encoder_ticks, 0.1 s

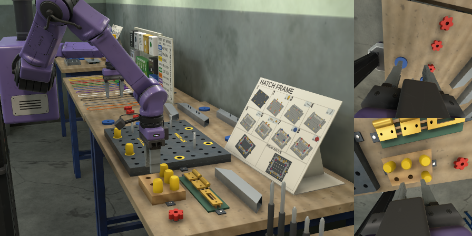R joints 166 39 -22 123 -39 -44 18, 369 -423 911, 0 1 -100, 4 -100 -1, 40. L joints 148 95 31 119 50 111 -99, 399 415 941, 0 0 -100, 100 2 0, 55. Torso joints 753. Base. Camera 98 -1551 1384, 28 92 -27, 95 -30 -1
3940,2495,1797,3449,1605,1547,2253,40,3734,3130,2397,3400,2613,3311,927,55,753,0,0,2048

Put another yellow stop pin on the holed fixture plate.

3921,2491,1751,3388,1663,1556,2141,40,3734,3130,2397,3400,2612,3311,927,55,753,0,0,2048
